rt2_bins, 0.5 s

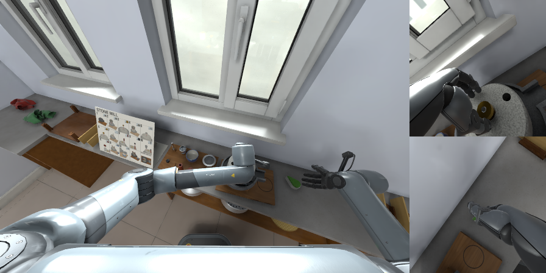R 407 -455 180, 50 64 -58, 1 -68 -73, 9, tips 71 87 86, 30 109 119, 6 116 126, -18 110 120. L 477 -182 189, -1 -3 -100, -97 26 0, 56, tips 17 -10 124, 27 -82 125, 6 -82 125, -13 -40 66. Base. Head 0 50. Camera 127 0 782, 64 0 -77, 0 -100 0

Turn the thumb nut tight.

0 128 128 128 128 128 128 230 128 128 128 128 128 128 128 128 128 128 128 128 154 119 128 128 128 128 117 129 124 128 128 128 128 128 128 128 128 128 128 128 128 128 128 128
